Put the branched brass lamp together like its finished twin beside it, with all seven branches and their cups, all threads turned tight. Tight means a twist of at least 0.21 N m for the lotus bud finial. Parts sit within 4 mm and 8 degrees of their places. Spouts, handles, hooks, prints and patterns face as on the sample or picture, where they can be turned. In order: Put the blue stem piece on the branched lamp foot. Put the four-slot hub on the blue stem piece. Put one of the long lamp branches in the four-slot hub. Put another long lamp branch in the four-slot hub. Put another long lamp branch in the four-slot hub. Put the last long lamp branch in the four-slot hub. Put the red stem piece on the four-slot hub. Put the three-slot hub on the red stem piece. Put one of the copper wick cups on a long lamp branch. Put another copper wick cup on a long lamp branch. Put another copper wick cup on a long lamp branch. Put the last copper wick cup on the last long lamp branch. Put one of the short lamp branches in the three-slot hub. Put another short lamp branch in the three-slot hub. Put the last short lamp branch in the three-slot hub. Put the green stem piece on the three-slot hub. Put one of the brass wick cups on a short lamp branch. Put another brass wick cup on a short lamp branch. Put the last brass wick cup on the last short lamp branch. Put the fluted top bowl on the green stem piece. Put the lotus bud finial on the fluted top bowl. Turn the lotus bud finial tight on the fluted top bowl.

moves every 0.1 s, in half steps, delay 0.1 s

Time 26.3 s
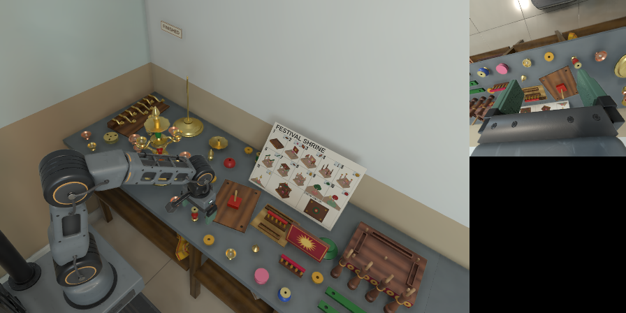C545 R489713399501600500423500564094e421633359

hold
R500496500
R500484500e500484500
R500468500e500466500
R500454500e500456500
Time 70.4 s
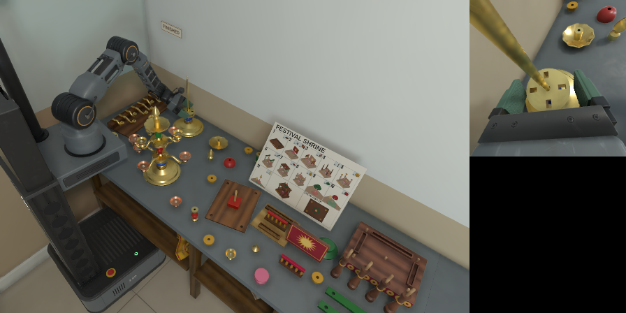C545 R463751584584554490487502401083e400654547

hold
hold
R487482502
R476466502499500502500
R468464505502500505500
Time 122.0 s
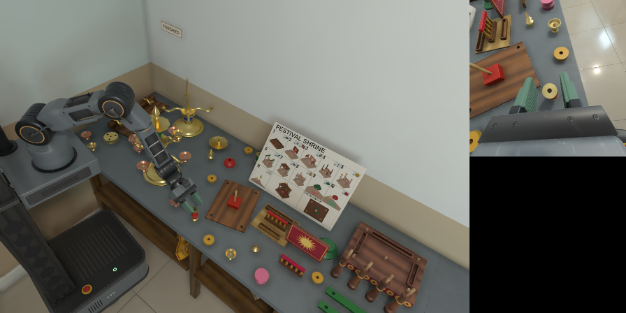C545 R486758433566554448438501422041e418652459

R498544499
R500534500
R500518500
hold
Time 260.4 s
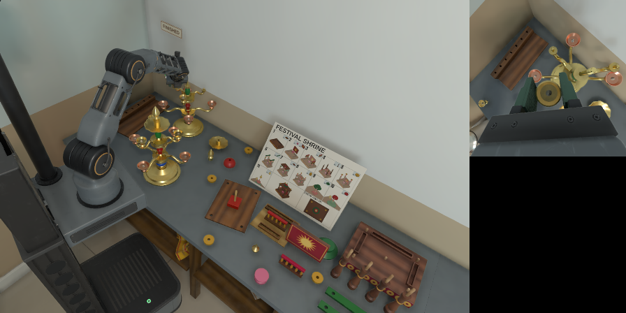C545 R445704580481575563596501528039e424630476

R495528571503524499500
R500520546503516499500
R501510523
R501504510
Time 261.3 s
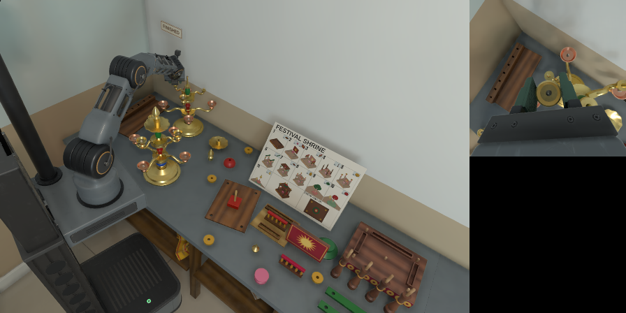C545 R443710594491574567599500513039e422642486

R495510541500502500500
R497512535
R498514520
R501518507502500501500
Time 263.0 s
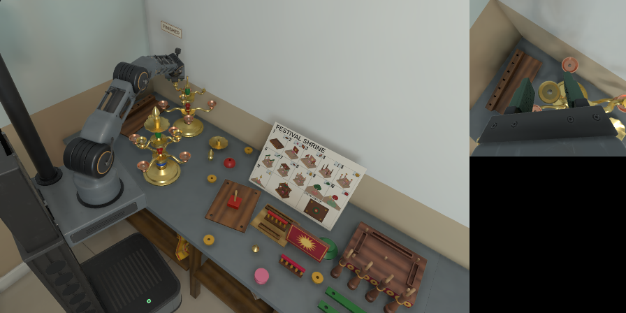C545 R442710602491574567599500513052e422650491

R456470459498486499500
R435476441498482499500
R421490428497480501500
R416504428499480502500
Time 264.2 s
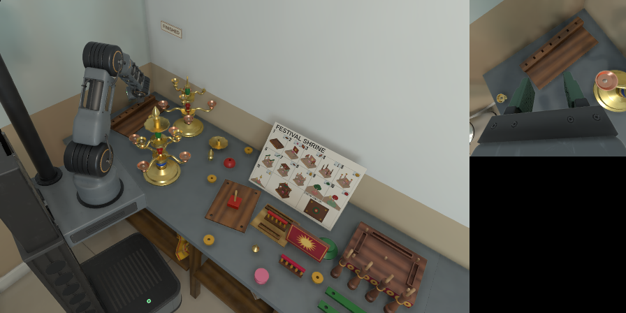C545 R397721564464571561586500551052e408625475

R424562444504480505500
R423560445504482505500
R422560447505482503500
R420560446505482503500
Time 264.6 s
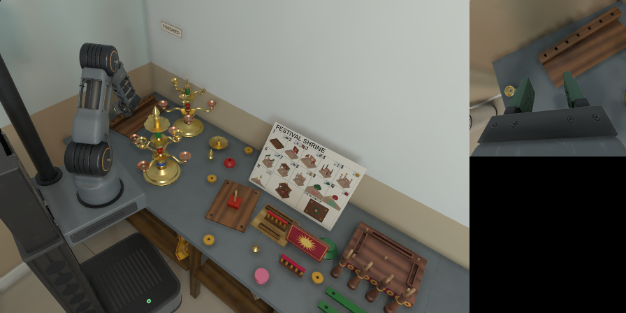C545 R381734552454567558579500562052e403628479

R419562448504482505500
R420562451503484504500
R421564453503484504500
R422564454503484504500
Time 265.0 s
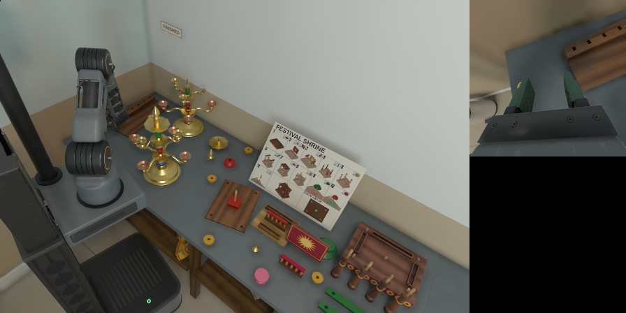C545 R366746543447565554571500570052e395635485

R425562458504486505500
R431556464504488505500
R447544472503490502500
R466530483502494501500
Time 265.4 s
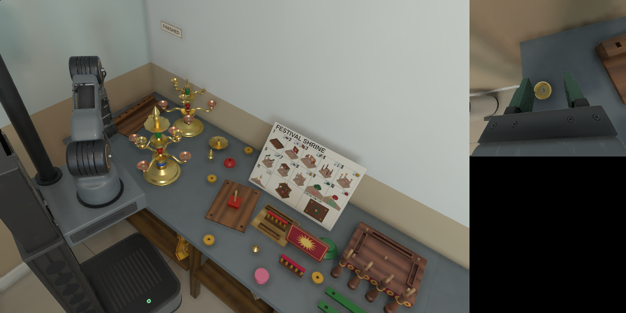C545 R350759534439562550564500577052e385646491

R484514491
R494504494499498502500
hold
hold
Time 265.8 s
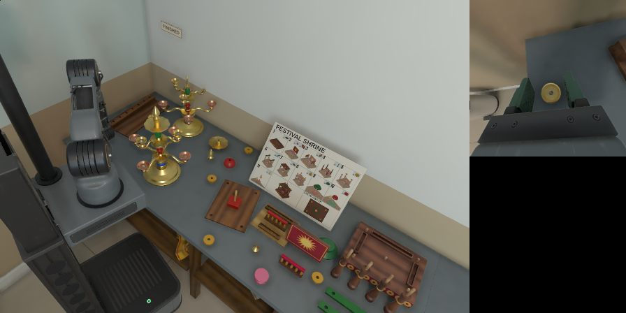C545 R345763531437561548561500579052e381650492

hold
R500514500
R501528498
R499536497
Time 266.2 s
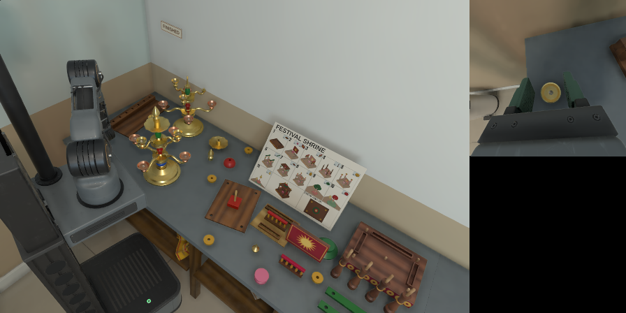C545 R345764531437561548561500579052e381651493

R499536497
R501530498
R500522500
R500512500
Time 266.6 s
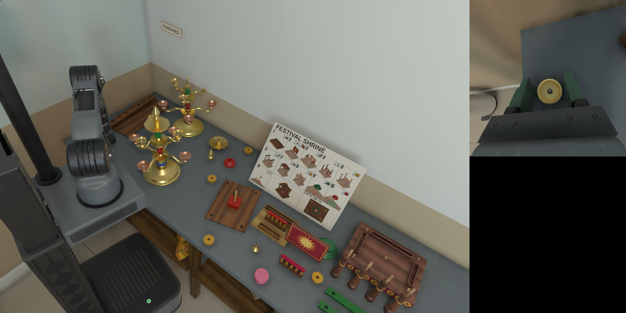C545 R345772531437561548561500579052e380658495

hold
hold
R502498501500500500460
R500500500500500500460
R500500500500500500460
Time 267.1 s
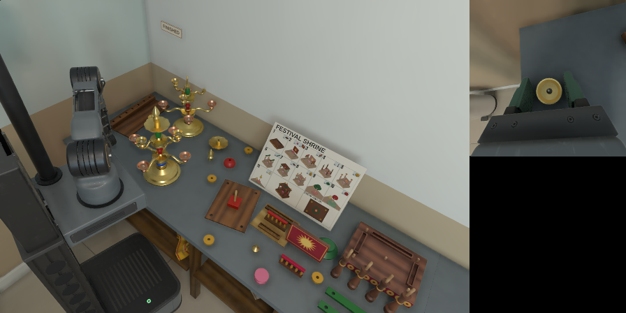C545 R345773531437561548561500579052e380659496

R500500500500500500460
R500500500500500500460
hold
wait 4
R503482499500500500507
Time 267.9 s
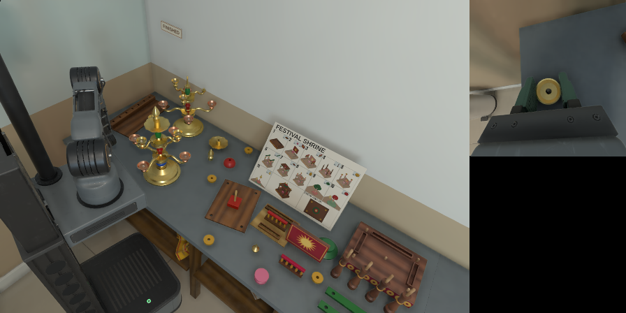C545 R345773531437561548561500579038e380659496

R506462501500502500500
R521444507499506497500
R539434513497510496500
R557422516497512496500
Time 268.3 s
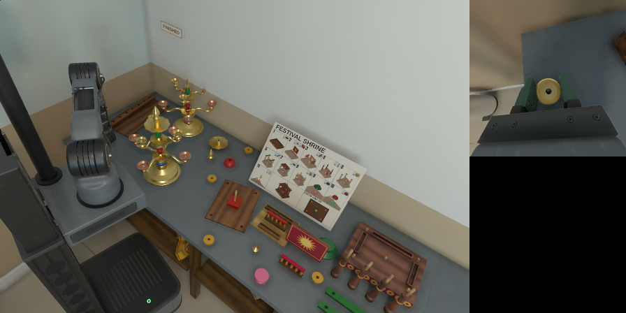C545 R347766532439561550563500578039e382652494

R567416519496516495500
R572414519496516495500
R573416520496516495500
R577418522497518498500
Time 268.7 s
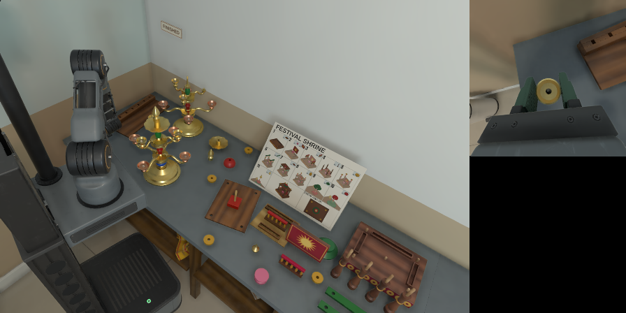C545 R360749535446565554571500571039e391636485

R580422524497520498500
R582424525497520496500
R587428526497520496500
R591432526498520499500
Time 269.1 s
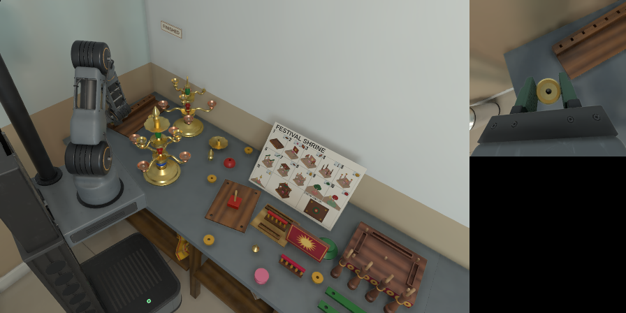C545 R377732540455567559580500560039e400623473

R593436527498522499500
R595442528500522500500
R599446528500522500500
R602450527500522500500
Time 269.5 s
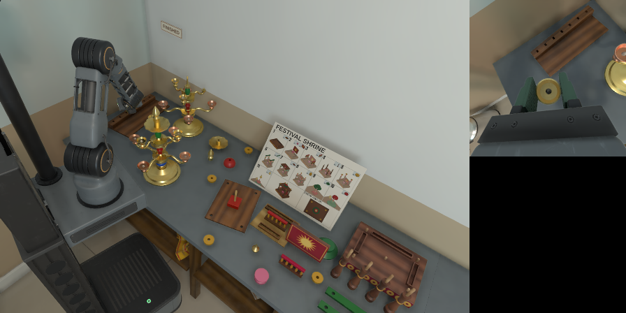C545 R397718546465568564588500547039e407617464

R603454528502524501500
R603458528503524499500
R606462527503522499500
R607464526500520500500
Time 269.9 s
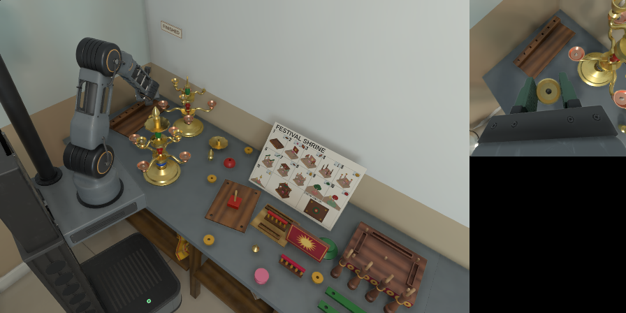C545 R419708552476567570595500532039e412615460

R609468527500522500500
R609472531503522499500
R608478535503522499500
R607486542502522501500
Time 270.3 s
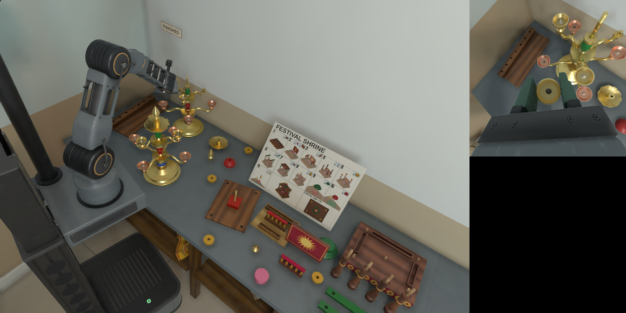C545 R442701558487567573598500517039e419617461

R603496549503522499500
R598510559505522498500
R589522566507522499500
R577530571507520499500
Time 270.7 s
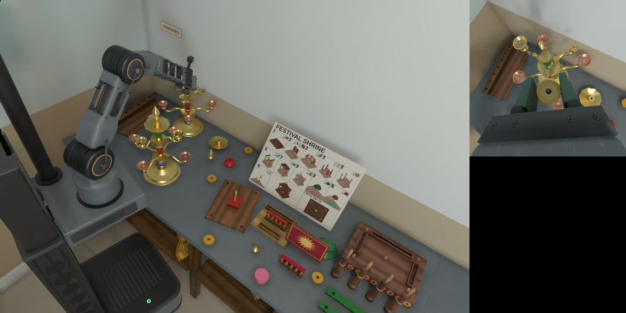C545 R464700568499566576600500502039e427625468

R561534571507518499500
R541530557505514498500
R523522540505510498500
R509510521
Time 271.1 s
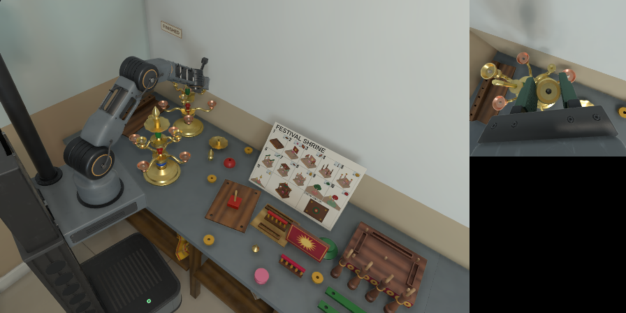C545 R478707582509562578599500489039e434639478

R501504507
hold
hold
hold
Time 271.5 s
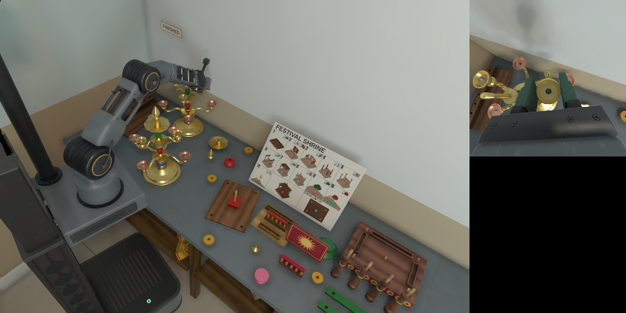C545 R479708585510561579599500487039e434642480

hold
R503502520
R505504540
R506510551
R505512549
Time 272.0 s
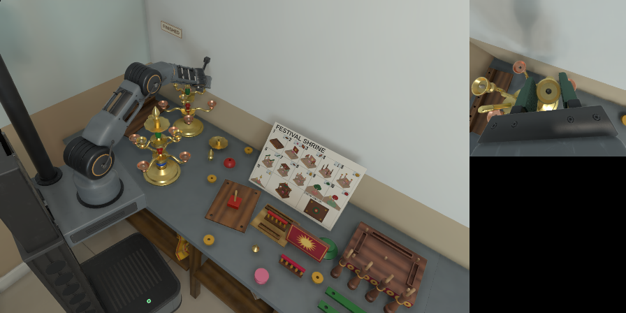C545 R480709590510561578599500487039e435645483

R504516530502500501500
R502520513
R502518501
R500518500500500500514
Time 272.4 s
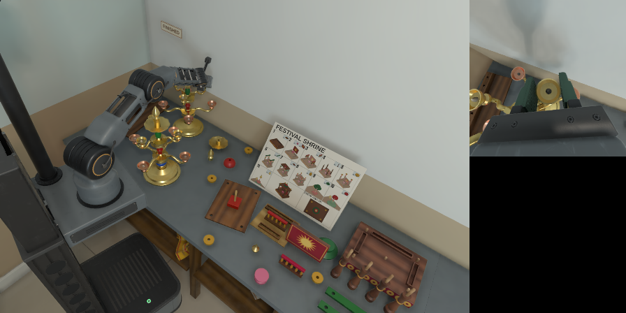C545 R480713596510561579599501487039e436654487

R498512499
hold
hold
hold
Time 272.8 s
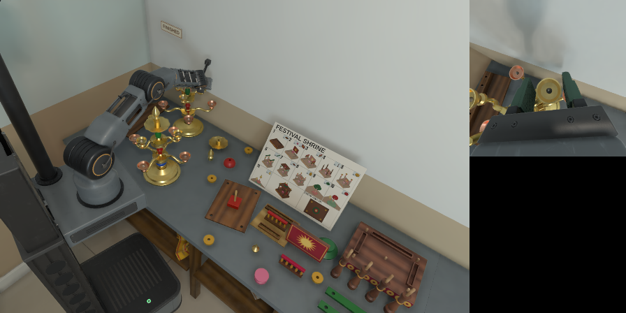C545 R480715596510561579599501487052e436655487

hold
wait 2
R502480501
R501460498
R505454487497500501500
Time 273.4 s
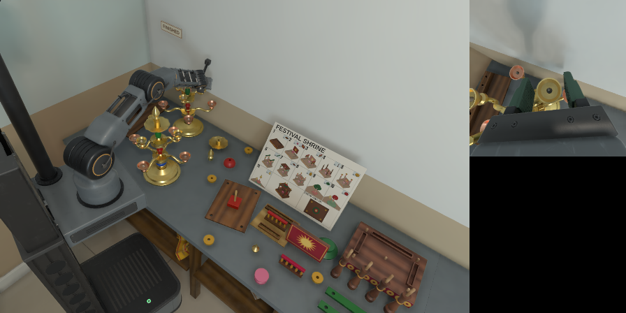C545 R480713596510561579599501487053e436654487

R507466472495502502497
R516490447493502501500
R522516428493500501500
R531548421493498501500
